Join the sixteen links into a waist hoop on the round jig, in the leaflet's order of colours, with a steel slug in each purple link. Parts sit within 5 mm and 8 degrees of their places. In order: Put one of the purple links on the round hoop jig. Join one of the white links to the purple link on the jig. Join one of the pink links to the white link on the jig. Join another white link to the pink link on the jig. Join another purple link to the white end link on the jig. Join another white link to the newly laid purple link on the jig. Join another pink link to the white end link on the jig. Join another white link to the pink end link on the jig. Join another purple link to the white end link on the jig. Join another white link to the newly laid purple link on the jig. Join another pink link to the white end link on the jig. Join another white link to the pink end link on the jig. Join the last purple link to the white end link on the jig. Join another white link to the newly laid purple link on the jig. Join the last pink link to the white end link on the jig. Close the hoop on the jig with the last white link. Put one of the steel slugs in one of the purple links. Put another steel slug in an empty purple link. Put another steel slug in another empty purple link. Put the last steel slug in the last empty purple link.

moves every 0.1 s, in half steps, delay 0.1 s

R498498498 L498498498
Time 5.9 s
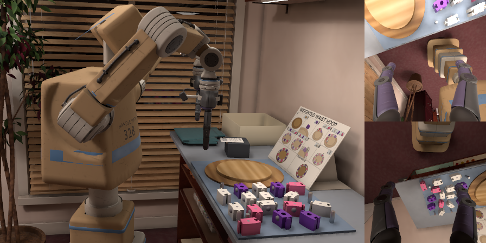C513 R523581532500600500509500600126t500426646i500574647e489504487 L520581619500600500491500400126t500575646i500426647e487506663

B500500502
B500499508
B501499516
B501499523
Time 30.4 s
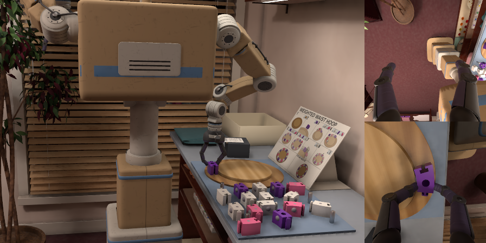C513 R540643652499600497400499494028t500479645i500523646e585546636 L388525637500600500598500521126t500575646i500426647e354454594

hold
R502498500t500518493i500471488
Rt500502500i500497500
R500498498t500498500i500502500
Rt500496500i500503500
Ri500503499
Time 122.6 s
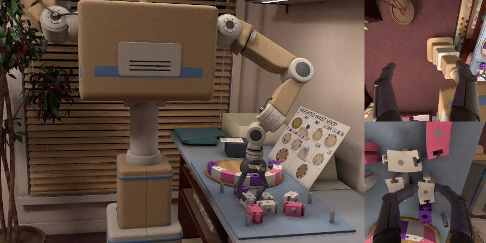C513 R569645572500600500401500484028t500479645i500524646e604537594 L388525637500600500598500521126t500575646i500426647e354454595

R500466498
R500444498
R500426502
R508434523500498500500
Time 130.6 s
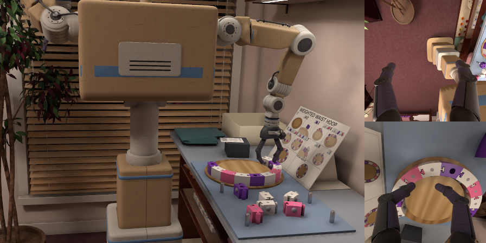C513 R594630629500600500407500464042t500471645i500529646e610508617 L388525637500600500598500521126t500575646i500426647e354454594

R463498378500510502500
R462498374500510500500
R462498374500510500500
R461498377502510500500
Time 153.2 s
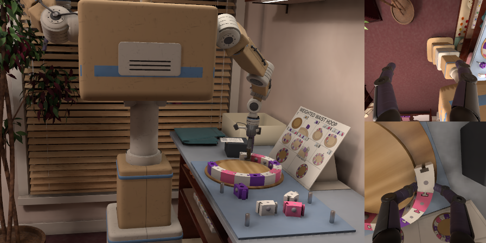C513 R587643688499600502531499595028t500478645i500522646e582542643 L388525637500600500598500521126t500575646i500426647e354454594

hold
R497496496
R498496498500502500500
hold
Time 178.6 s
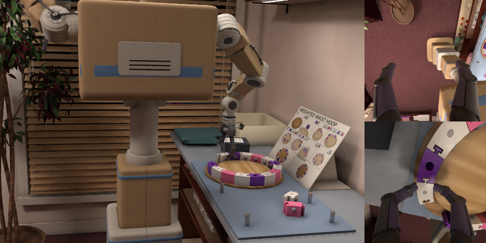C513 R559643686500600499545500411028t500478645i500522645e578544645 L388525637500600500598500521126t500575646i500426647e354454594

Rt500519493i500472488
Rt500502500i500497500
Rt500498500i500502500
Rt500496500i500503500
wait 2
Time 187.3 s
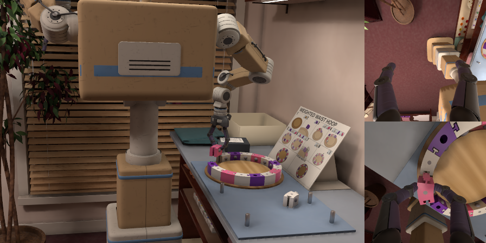C513 R548631678500600500576500435028t500479645i500523646e583540644 L388525637500600500598500521126t500575646i500426647e354454594

hold
hold
hold
hold
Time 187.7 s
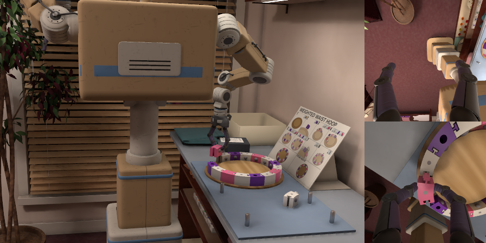C513 R548632678500600500576500435028t500479645i500523646e583540644 L388525637500600500598500521126t500575646i500426647e354454594

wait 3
R500498498
R500502498498500500500
R500504498
R500502498498500500500
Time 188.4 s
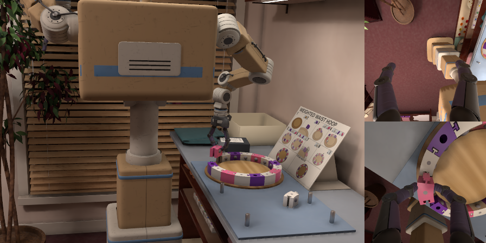C513 R548632678499600499576500435028t500479645i500523646e583540644 L388525637500600500598500521126t500575646i500426647e354454594

R500504498
R500506498
R500506498
R500508498
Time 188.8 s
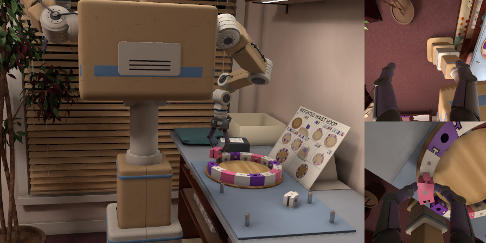C513 R548634678499600498576499435028t500479645i500523646e582541644 L388525637500600500598500521126t500575646i500426647e354454594

R500508498
R500506498500498500500
R500506500
R500508500
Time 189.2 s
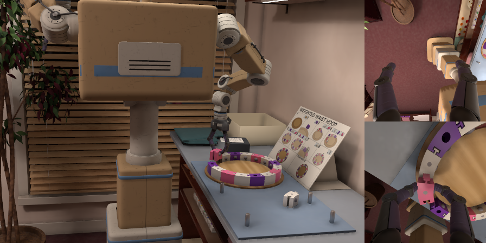C513 R548636678499600498576499435028t500479645i500523646e581542644 L388525637500600500598500521126t500575646i500426647e354454594

R500508500
R500508500
R500506498
R500506498
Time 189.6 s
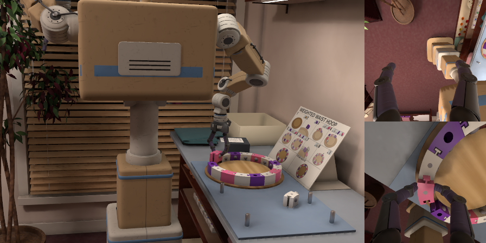C513 R548639678499600498576499435028t500479645i500523646e580543644 L388525637500600500598500521126t500575646i500426647e354454594

R500508498
R500508498
R500506498
R500506498
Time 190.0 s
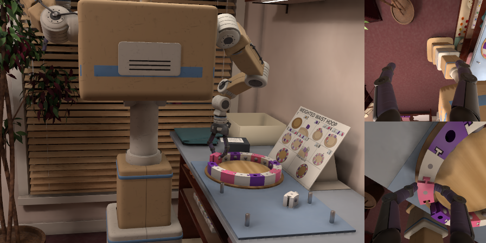C513 R548641678499600498576499435028t500479645i500523646e579544644 L388525637500600500598500521126t500575646i500426647e354454594

R500508498
R500508498
hold
hold
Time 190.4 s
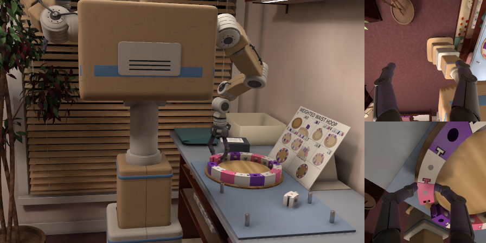C513 R548643679499600498576499435028t500479645i500523646e578545644 L388525637500600500598500521126t500575646i500426647e354454594

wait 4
R499496496
hold
hold
hold
Rt500518493i500471488
Rt500502500i500497500
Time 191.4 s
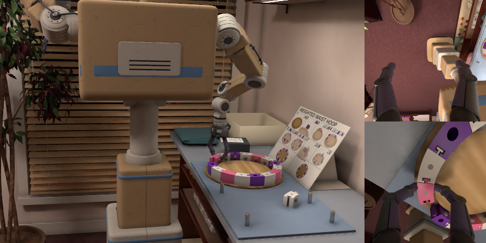C513 R548643678499600498576499435028t500479645i500523646e578545644 L388525637500600500598500521126t500575646i500426647e354454594

Rt500498500i500502500
Rt500496500i500503500
Ri500503499
Ri500502500
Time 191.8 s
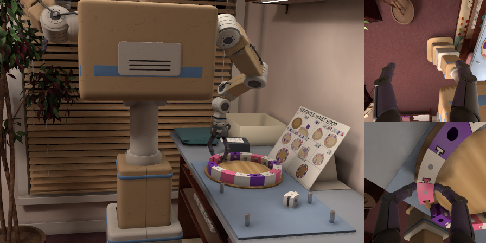C513 R548643678499600498576499435034t500475645i500526647e578545644 L388525637500600500598500521126t500575646i500426647e354454594

R500498498t500498500
Rt500498500
R500490498t500498500i500501500
R500476498t500498500
R503458493
R509440482
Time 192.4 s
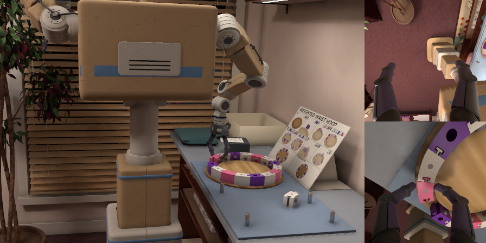C513 R548641678499600498576499435041t500472645i500528646e579544644 L388525637500600500598500521126t500575646i500426647e354454594

R524440460
R544462431500502500500
R559482408
R563492397500502500500
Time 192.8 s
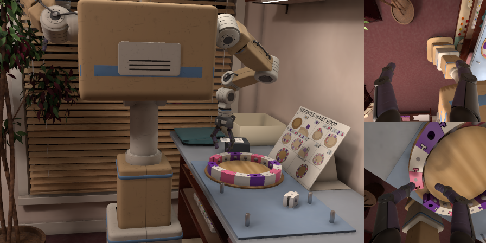C513 R554631670500600499576500435042t500471645i500529646e590537638 L388525637500600500598500521126t500575646i500426647e354454594

R565498395500504500500
R566498393
R565498395498502502500
R565498395498502502500
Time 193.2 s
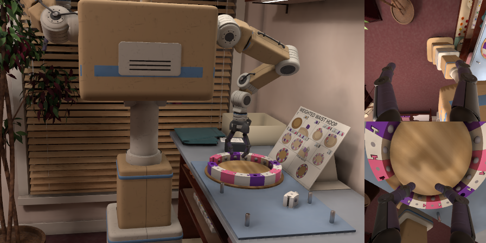C513 R568630648500600500574499433042t500471645i500529646e604526624 L388525637500600500598500521126t500575646i500426647e354454594

R567498395500504500500
R565496397
R567496395502504502500
R565498397502504502500
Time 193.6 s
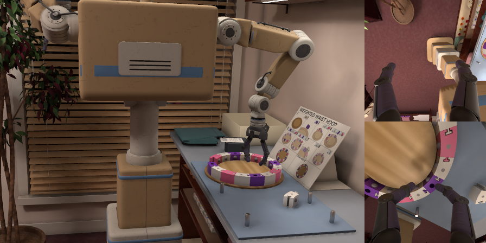C513 R583630625500600499573499432042t500471645i500529646e610511616 L388525637500600500598500521126t500575646i500426647e354454595

R565498395
R566498393502502500500
R565498397502504500500
R561502399502504500500
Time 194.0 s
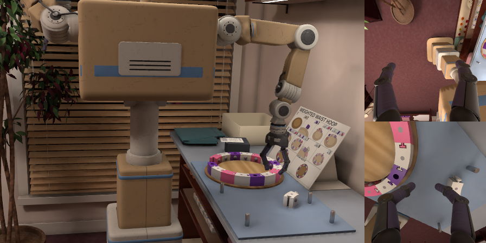C513 R595630605500600499572499430042t500471645i500529646e611506613 L388525637500600500598500521126t500575646i500426647e354454595

R554512415
R536526442502502500500
R517530467
R506518485
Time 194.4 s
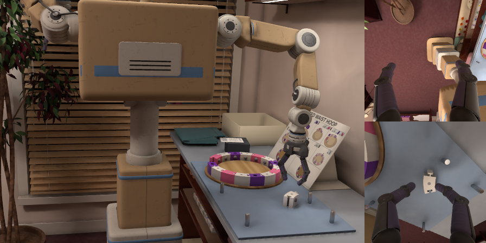C513 R609633585499600500570500429042t500471645i500529646e611513609 L388525637500600500598500521126t500575646i500426647e354454595

R501506496
R498500498
hold
hold
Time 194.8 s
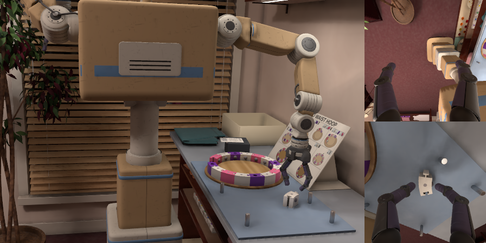C513 R610636583500600500570500429042t500471645i500529646e611516607 L388525637500600500598500521126t500575646i500426647e354454595

hold
R498504498500500498500
R498512498
R498518498500502498500
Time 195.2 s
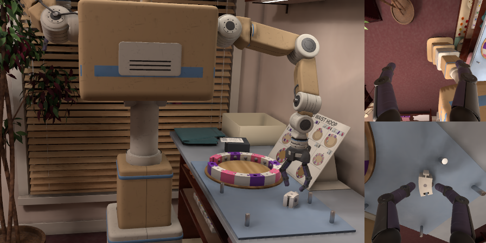C513 R610637583500600500570500429042t500471645i500529646e611516607 L388525637500600500598500521126t500575646i500426647e354454595

R497524496
R497526496
R500524498t500505500i500495500
R500512498t500502500i500496499
